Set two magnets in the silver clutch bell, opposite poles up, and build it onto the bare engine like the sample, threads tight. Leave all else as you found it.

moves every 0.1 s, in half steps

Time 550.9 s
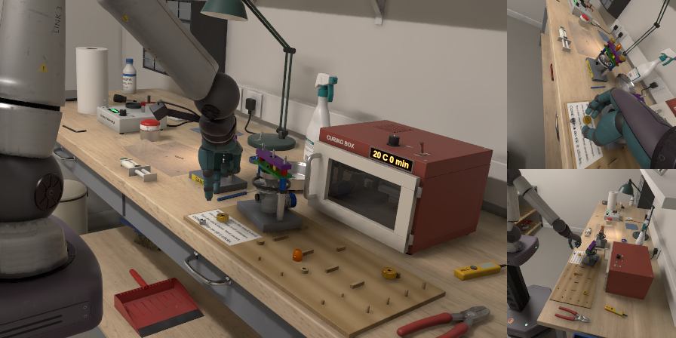C518 R487601496499600500506500600022t515528624i523565625m506565625r490540566l479539559e438487435

R500540494e518510531
hold
R500506497
hold
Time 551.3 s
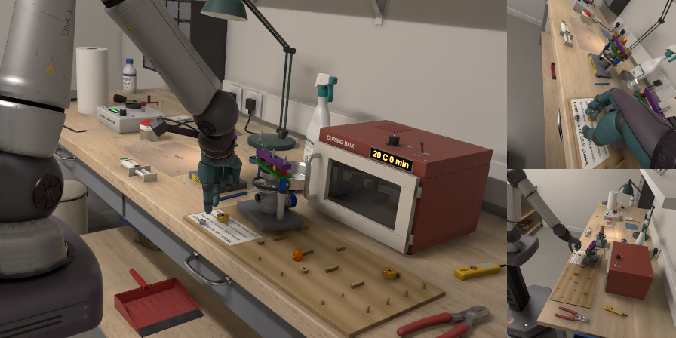C518 R487607496499600500506500600022t515528624i523565625m506565625r490540566l479539559e440488438

hold
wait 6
R492512503
R482524508
R478534509
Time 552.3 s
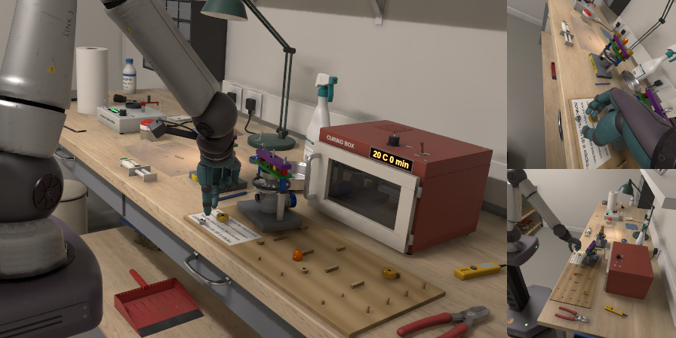C518 R486608497500600500506500600022t515528624i523565625m506565625r490540566l479539559e440489440

R479536508
R486536503
R494532500
hold
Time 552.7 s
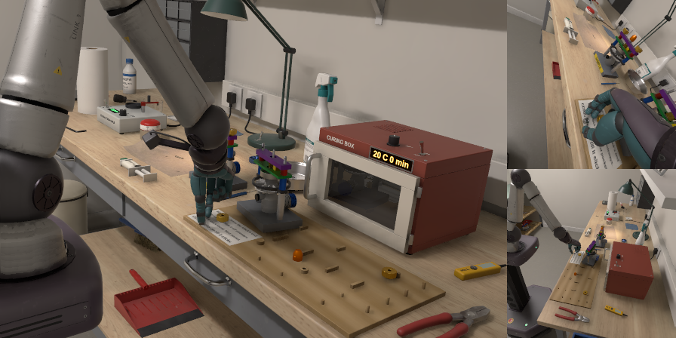C518 R483613498500600500506500600022t515528624i523565625m506565625r490540566l479539559e443490443

R500510497
hold
Rt500505500i500495500m500495500
hold
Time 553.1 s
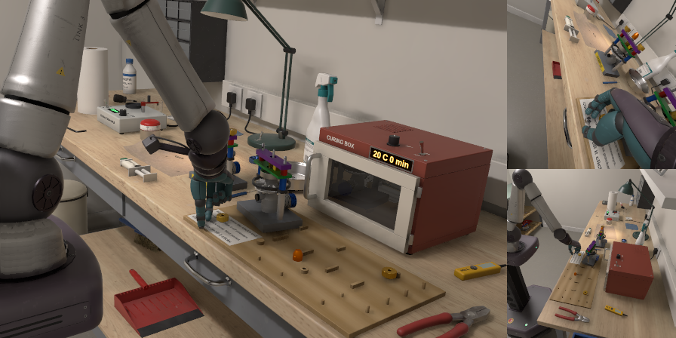C518 R483615498500600500506500600020t515529624i524564625m506564625r490540566l479539559e443491445

Ri500495500m500495500
Rt500504500i500495500m500495500
Rt500504500i500495500m500495500
Rt500504500i500494500m500495500
